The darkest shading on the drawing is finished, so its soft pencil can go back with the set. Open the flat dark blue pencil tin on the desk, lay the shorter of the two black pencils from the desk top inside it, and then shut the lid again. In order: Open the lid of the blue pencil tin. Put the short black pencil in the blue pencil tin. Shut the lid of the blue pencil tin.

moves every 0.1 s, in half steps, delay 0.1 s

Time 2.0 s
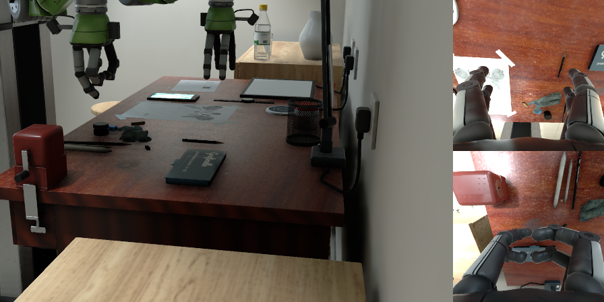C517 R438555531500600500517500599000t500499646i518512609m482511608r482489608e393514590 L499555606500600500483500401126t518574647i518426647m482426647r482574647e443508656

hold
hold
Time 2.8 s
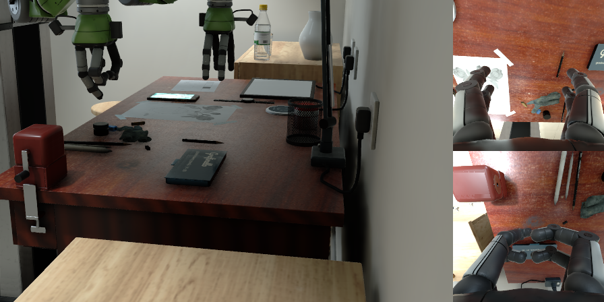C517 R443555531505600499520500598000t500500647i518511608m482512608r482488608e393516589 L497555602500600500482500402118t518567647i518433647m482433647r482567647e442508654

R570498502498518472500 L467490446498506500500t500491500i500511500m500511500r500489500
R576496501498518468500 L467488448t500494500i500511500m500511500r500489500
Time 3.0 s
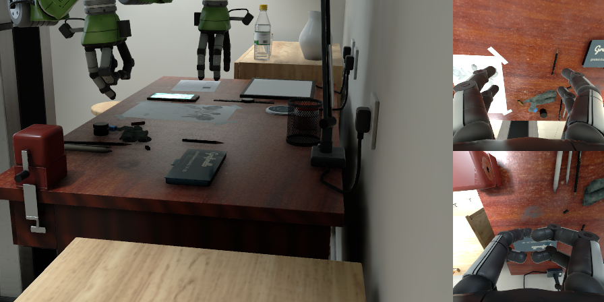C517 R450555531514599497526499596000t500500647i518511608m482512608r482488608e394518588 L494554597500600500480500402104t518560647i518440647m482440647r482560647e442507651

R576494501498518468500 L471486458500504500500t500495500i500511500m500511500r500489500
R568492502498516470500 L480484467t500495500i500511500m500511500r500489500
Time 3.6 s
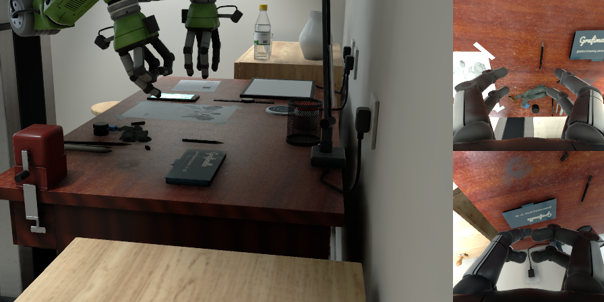C517 R469553531538592493539491592000t500500647i518511608m482512608r482488608e394522587 L489552589500600500478500402068t518547647i518463638m482463638r482537638e441505647

Lt500491492i500511492m500511492r500489492
Lt500491489i500510497m500510497r500490497
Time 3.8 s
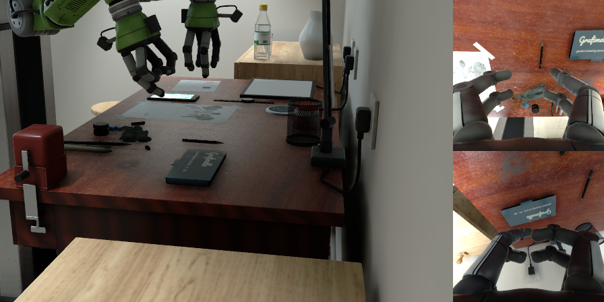C517 R470553531538592493539491592000t500500647i518511608m482512608r482488608e394522587 L489552589500600500478500402054t518540643i518470632m482470632r482530632e441505647

R498498502 Lt500489488i500506499m500506499r500494499
Lt500490492i500505500m500505500r500495500
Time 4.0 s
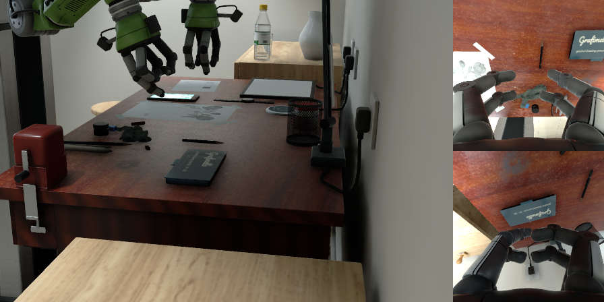C517 R470553531539592493539491592000t500500647i518511608m482512608r482488608e394522587 L489552588500600500478500402042t518533635i518475631m482475631r482525631e442505647

Lt500492496i500505500m500505500r500495500
Lt500494499i500505500m500505500r500495500
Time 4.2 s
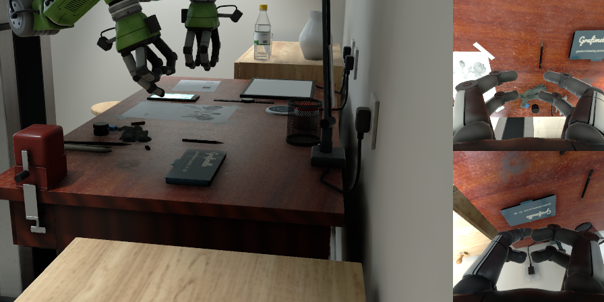C517 R470553531539592493539491592000t500500647i518511608m482512608r482488608e394522587 L489552588500600500478500402034t518527631i518478631m482478631r482522631e442505647

R496498504 Lt500495500
Lt500493500
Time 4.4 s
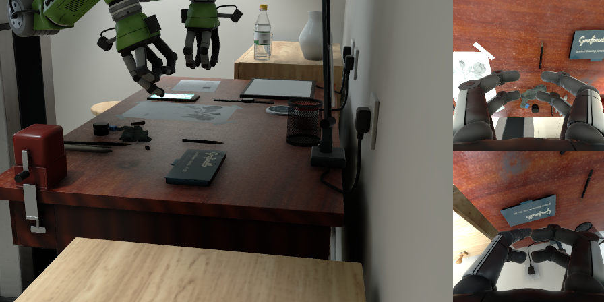C517 R470553531539592493539491592000t500500647i518511608m482512608r482488608e394522587 L489552588500600500478500402027t518524631i518481631m482481631r482519631e442505647

Lt500495498i500506497m500506497r500494497
Lt500499499i500501500m500501500r500499500
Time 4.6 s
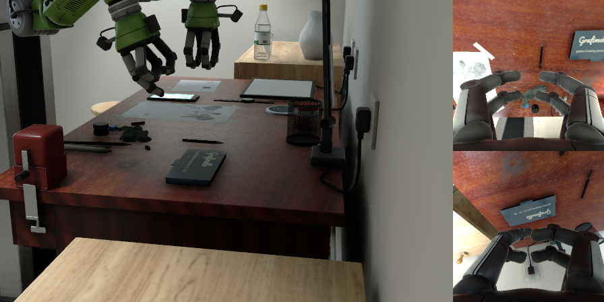C517 R470553531539592493539491592000t500500647i518511608m482512608r482488608e394522587 L489552589500600500478500402022t518520631i518482630m482482630r482518630e442505647

Lt500498499i500503499m500503499r500497499
R498502502 L500500502t500499501i500498501m500498501r500502501
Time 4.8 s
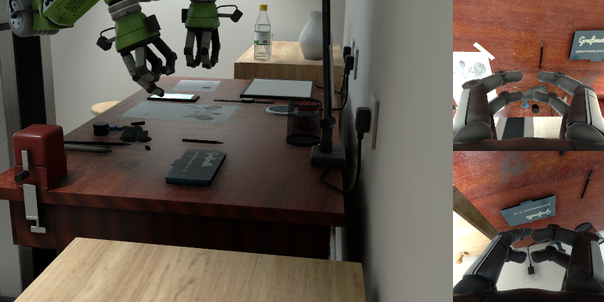C517 R470553531539592493539491592000t500500647i518511608m482512608r482488608e394522587 L489552589500600500478500402020t518520630i518484630m482484630r482516630e442505647

R498512502e502514498 L500510502i500498501m500498501r500502501e502514500
R498526502e502530498 L498526502e502530500
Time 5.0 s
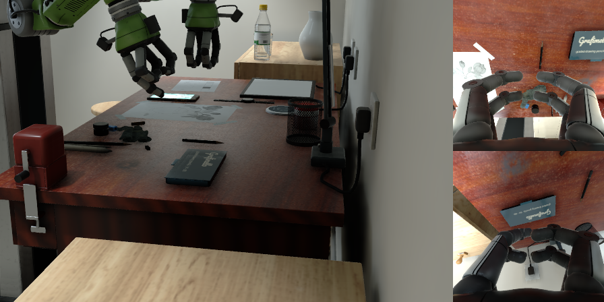C517 R469554531539592493539491592000t500500647i518511608m482512608r482488608e394523587 L489552588500600500478500402020t518519631i518483630m482483630r482517630e442506647

R500540500e502542498 L498542504e500542500
R500548500e498544500 L500552502e500546502
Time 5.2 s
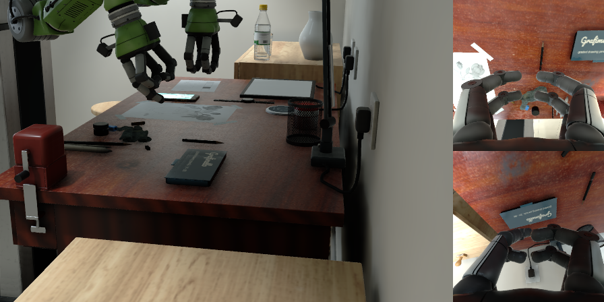C517 R470559531539592493539491592000t500500647i518511608m482512608r482488608e394527587 L489557588500600500478500402021t518519631i518482631m482482631r482518631e442511647

R498552502e498544502 L500554502e500548502
R498544502e498544502 L498546502e500546500
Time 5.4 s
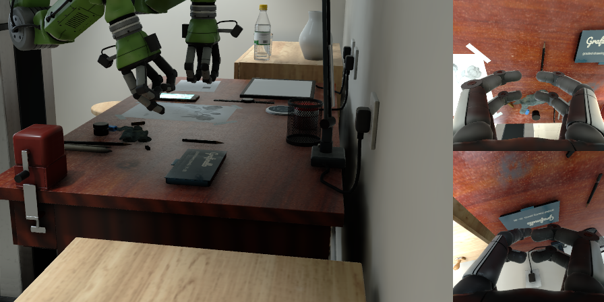C517 R470565531538592493539491592000t500500647i518511608m482512608r482488608e394532587 L489563588500600500478500402021t518519631i518482631m482482631r482518631e442516647

R498542504e500544500 L498542502e500544500
R498540502e500544500 L498540502e500544500
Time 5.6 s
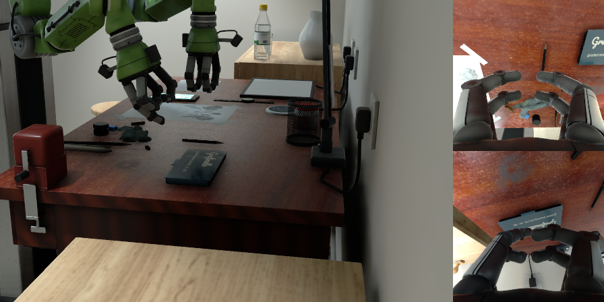C517 R470569531539592493539491592000t500500647i518511608m482512608r482488608e394536587 L489568588500600500478500402021t518519631i518482631m482482631r482518631e442521647

R498542502e500544500 L498542502e500544500
R498540502e502544498 L498542502e500542500
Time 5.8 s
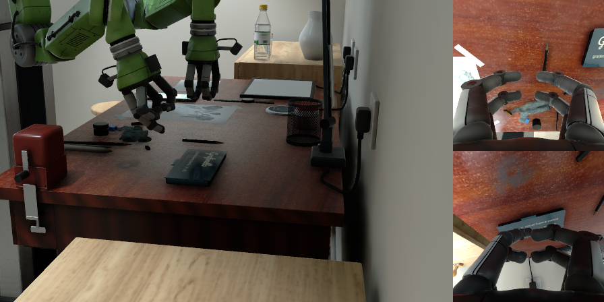C517 R469574531539592493539491592000t500500647i518511608m482512608r482488608e394541587 L489572588500600500478500402021t518519631i518482631m482482631r482518631e442525647

R500542502e500544500 L498544502e500544500
R500542502e500544500 L498542502e500544500
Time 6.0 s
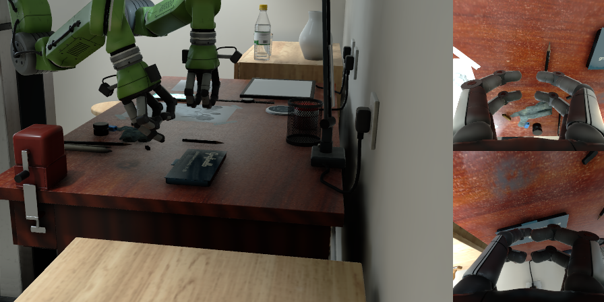C517 R470579531539592493539491592000t500500647i518511608m482512608r482488608e394546587 L489577589500600500478500402021t518519631i518482631m482482631r482518631e441530647

R498536502e502544498 L500534502e502542500
R498520502e504536496 L498522502e502532498
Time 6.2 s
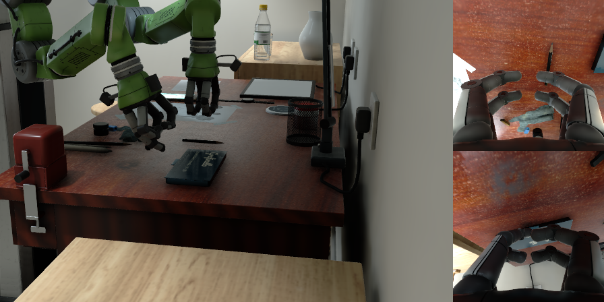C517 R470583531539592493539491592000t500500647i518511608m482512608r482488608e394550587 L489581589500600500478500402021t518519631i518482631m482482631r482518631e442534647

hold
hold
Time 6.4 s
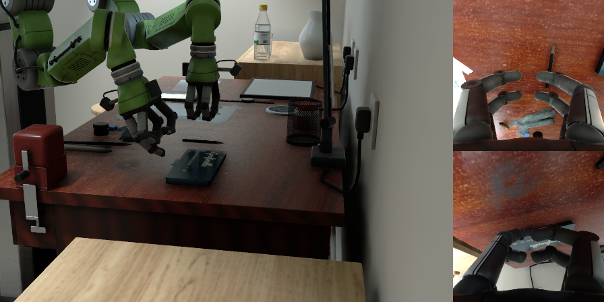C517 R470584531539592493539491592000t500500647i518511608m482512608r482488608e394553587 L489582588500600500478500402021t518519631i518482631m482482631r482518631e442536647

R498500502
hold
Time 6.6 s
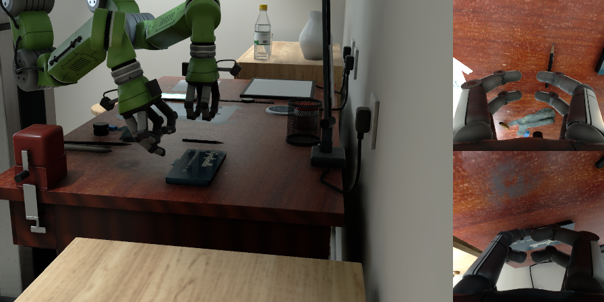C517 R470584531539592493539491592000t500500647i518511608m482512608r482488608e394553587 L489582589500600500478500402021t518519631i518482631m482482631r482518631e442536647

hold
R502510502
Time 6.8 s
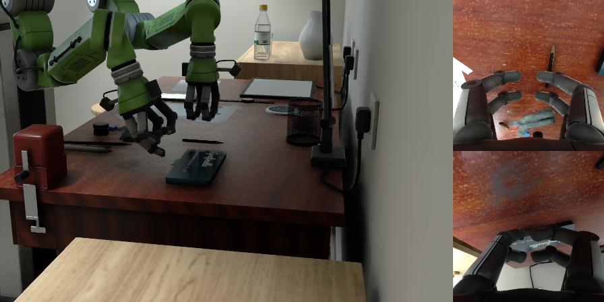C517 R470584531539592493539491592000t500500647i518511608m482512608r482488608e394553587 L489582589500600500478500402021t518519631i518482631m482482631r482518631e442536647

R504520502
R506520500
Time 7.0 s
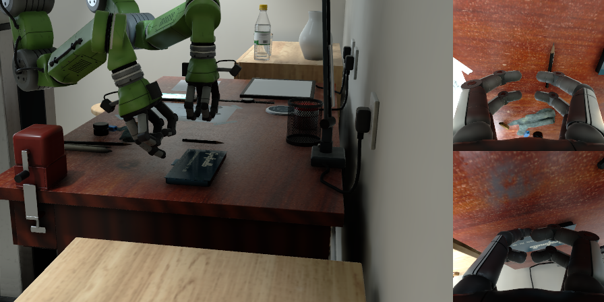C517 R470586531538592493539491592000t500500647i518511608m482512608r482488608e394553587 L489582589500600500478500402021t518519631i518482631m482482631r482518631e442536647

R504516500
R502512502
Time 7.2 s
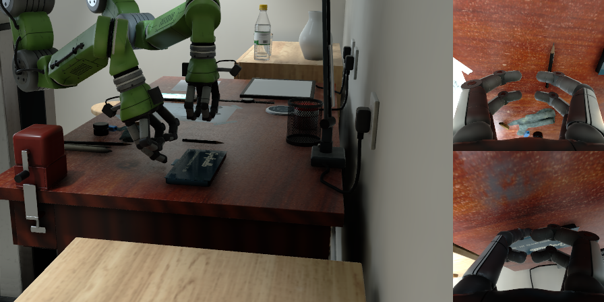C517 R471588531538592493539491592000t500500647i518511608m482512608r482488608e394553587 L489582588500600500478500402021t518519631i518482631m482482631r482518631e442536647

R500510502
hold
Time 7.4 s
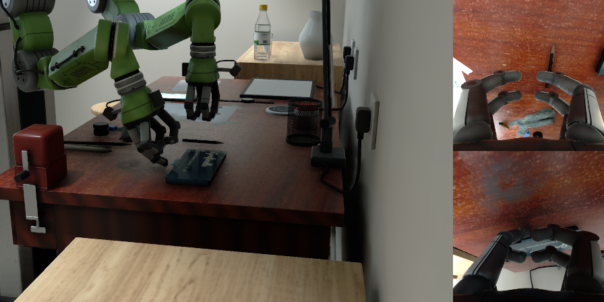C517 R471589531538592493539491592000t500500647i518511608m482512608r482488608e394553587 L489582588500600500478500402021t518519631i518482631m482482631r482518631e442536647

hold
R498500502
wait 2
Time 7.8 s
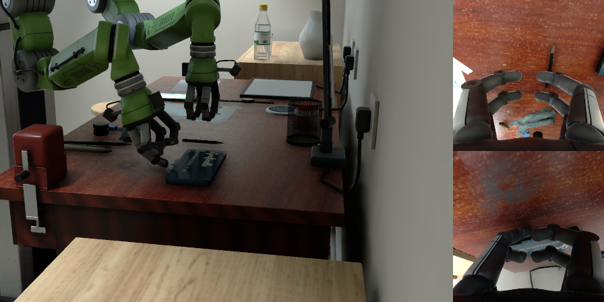C517 R471590531539592493539491592000t500500647i518511608m482512608r482488608e394553587 L489582589500600500478500402021t518519631i518482631m482482631r482518631e442536647

R506498502
R514498499
R518498499
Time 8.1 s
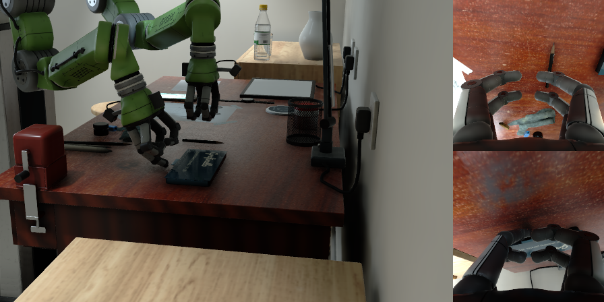C517 R472589531539592493539491592000t500500647i518511608m482512608r482488608e395553586 L489582589500600500478500402021t518519631i518482631m482482631r482518631e442536647

R514496499
R508492500
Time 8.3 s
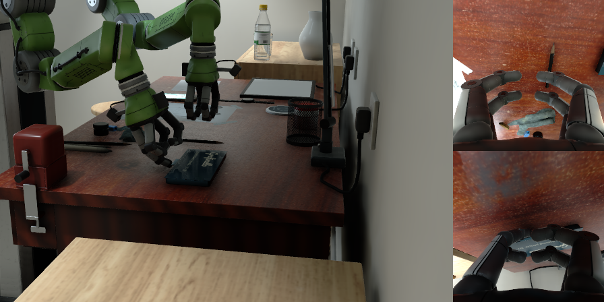C517 R474589531538592493539491592000t500500647i518511608m482512608r482488608e396553585 L489582588500600500478500402021t518519631i518482631m482482631r482518631e442536647

R504488500
R502480502
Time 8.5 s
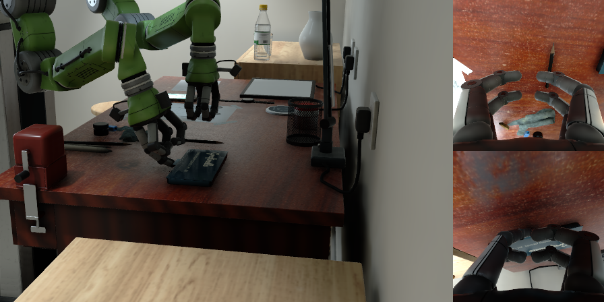C517 R475589531538592493539491592000t500500647i518511608m482512608r482488608e396553585 L489582588500600500478500402021t518519631i518482631m482482631r482518631e442536647

R502472502
R504466500
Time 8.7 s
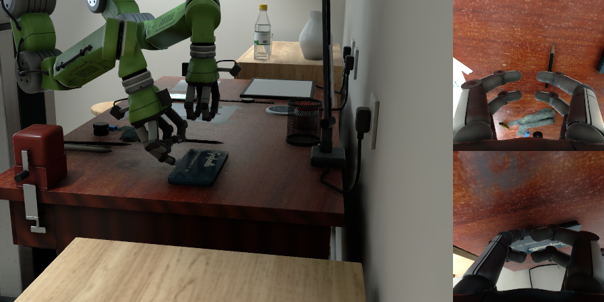C517 R475586530539592493539491592000t500500647i518511608m482512608r482488608e397553584 L489582589500600500478500402021t518519631i518482631m482482631r482518631e442536647

R506466500
R508468500
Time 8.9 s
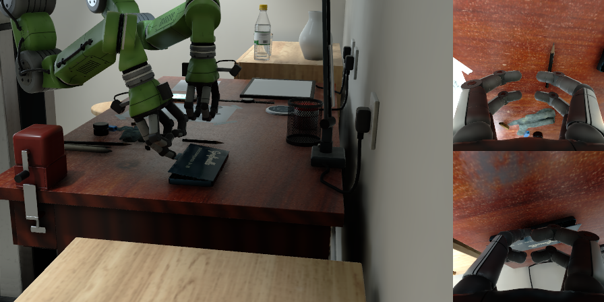C517 R476583530539592493539491592000t500500647i518511608m482512608r482488608e398553583 L489582589500600500478500402021t518519631i518482631m482482631r482518631e442536647

R506474502
R494488502
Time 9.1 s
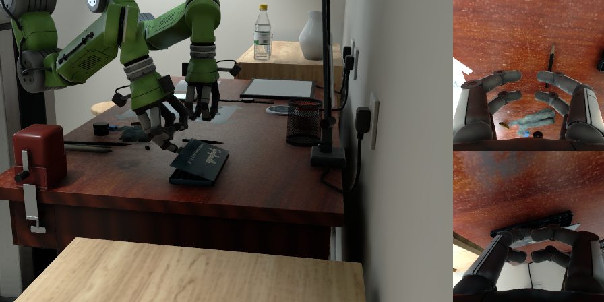C517 R476580530539592493539491592000t500500647i518511608m482512608r482488608e399552582 L489582589500600500478500402021t518519631i518482631m482482631r482518631e442536647

R482506505
R482520505
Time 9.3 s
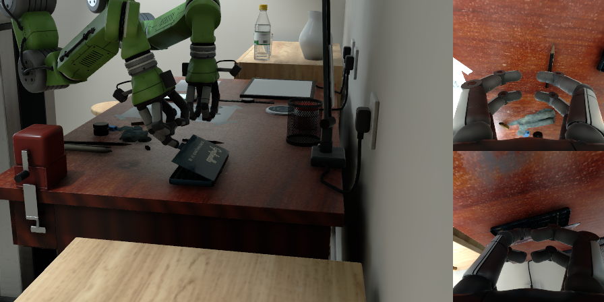C517 R476579530539592493539491592000t500500647i518511608m482512608r482488608e398552583 L489582588500600500478500402021t518519631i518482631m482482631r482518631e442536647

R492526502
R514522499
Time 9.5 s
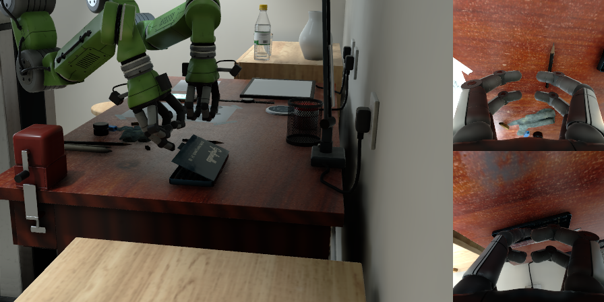C517 R474582531539592493539491592000t500500647i518511608m482512608r482488608e397553584 L489582589500600500478500402021t518519631i518482631m482482631r482518631e442536647

R532512496
R536492496
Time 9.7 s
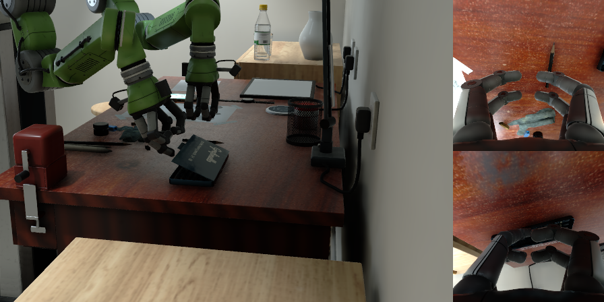C517 R476584530539592493539491592000t500500647i518511608m482512608r482488608e399553582 L489582589500600500478500402021t518519631i518482631m482482631r482518631e442536647

R530474494
R524462497
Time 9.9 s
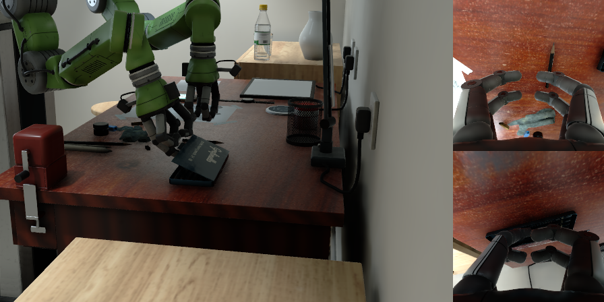C517 R479584530538592493539491592000t500500647i518511608m482512608r482488608e400553581 L489582588500600500478500402021t518519631i518482631m482482631r482518631e442536647

R522458499
R524458499
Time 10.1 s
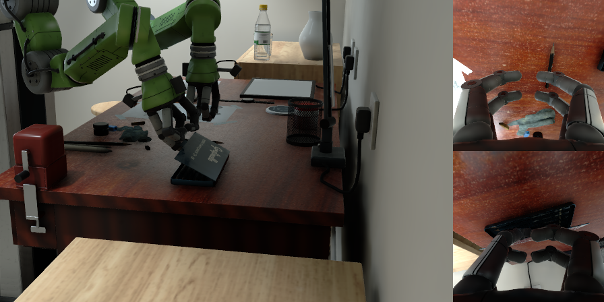C517 R483579529539592493539491592000t500500647i518511608m482512608r482488608e404552578 L489582588500600500478500402021t518519631i518482631m482482631r482518631e442536647

R526462496
R530466496
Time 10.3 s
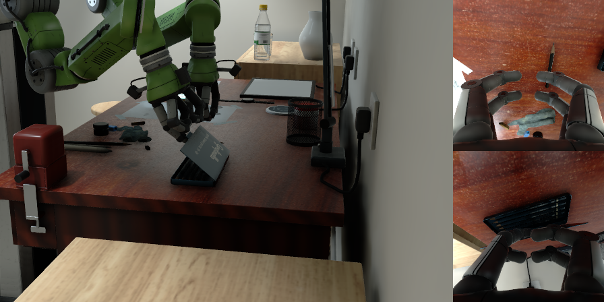C517 R485575529539592493539491592000t500500647i518511608m482512608r482488608e408551575 L489582589500600500478500402021t518519631i518482631m482482631r482518631e442536647

R532470494
R538474494
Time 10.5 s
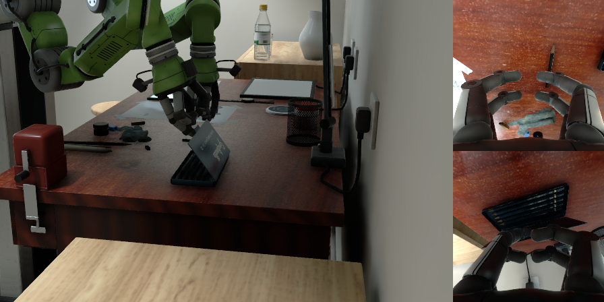C517 R489572528538592493539491592000t500500647i518511608m482512608r482488608e411550573 L489582589500600500478500402021t518519631i518482631m482482631r482518631e442536647

R540478496t500501500
R542482495
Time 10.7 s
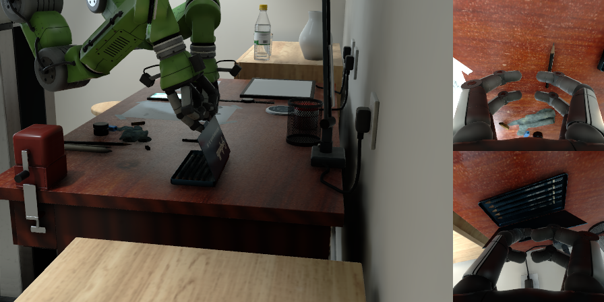C517 R493569527538592493539491592000t500500647i518511608m482512608r482488608e415549571 L489582588500600500478500402021t518519631i518482631m482482631r482518631e442536647

R544488493
R542494493
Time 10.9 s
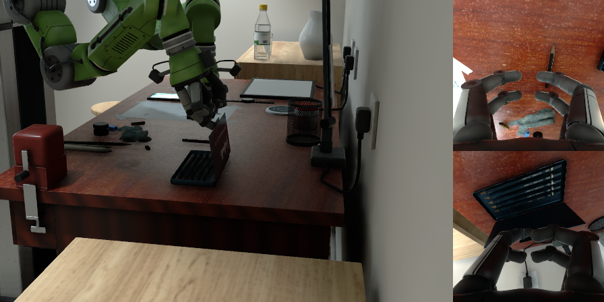C517 R498568526538592493539491592000t500500647i518511608m482512608r482488608e419547568 L489582588500600500478500402021t518519631i518482631m482482631r482518631e442536647

R536498494
R528500496t500499500
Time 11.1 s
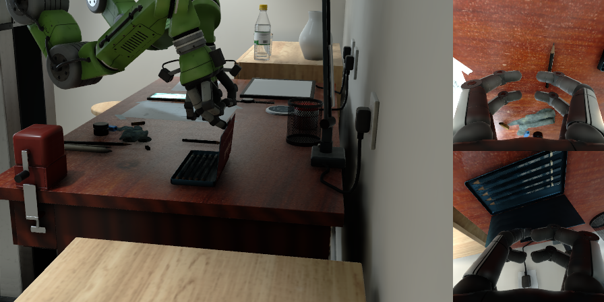C517 R502568525538592493539491592000t500501647i518511608m482512608r482488608e422547567 L489582588500600500478500402021t518519631i518482631m482482631r482518631e441536647

R518500499
R508498502
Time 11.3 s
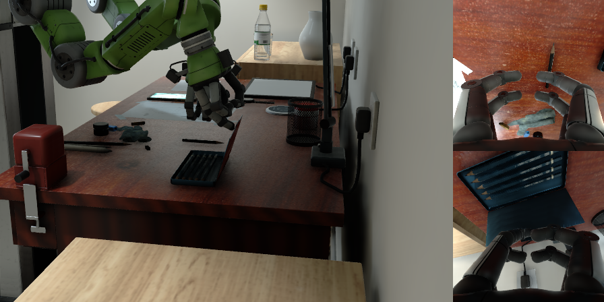C517 R505568525538592493539491592000t500500647i518511608m482512608r482488608e424546566 L489582588500600500478500402021t518519631i518482631m482482631r482518631e442536647

R502498502
hold
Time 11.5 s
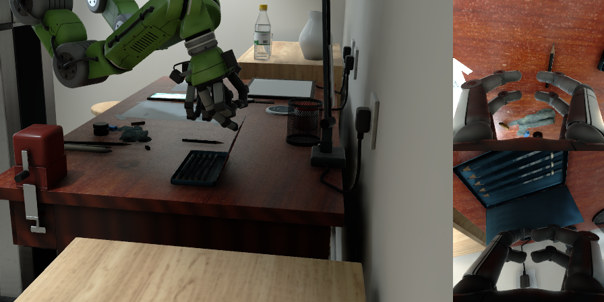C517 R506568525538592493539491592000t500500647i518511608m482512608r482488608e424546566 L489582588500600500478500402021t518519631i518482631m482482631r482518631e441536647

hold
R476484505
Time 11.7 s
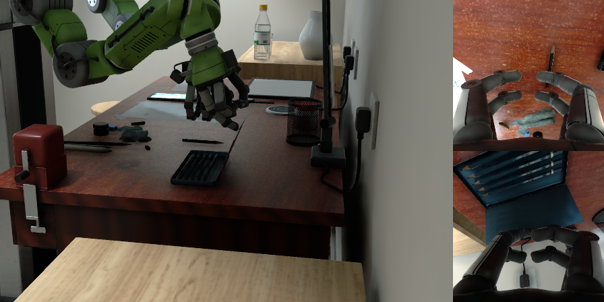C517 R506568525539592493539491592000t500500647i518511608m482512608r482488608e424546566 L489582589500600500478500402021t518519631i518482631m482482631r482518631e442536647

R454468505498496500500
R445460479492480502500
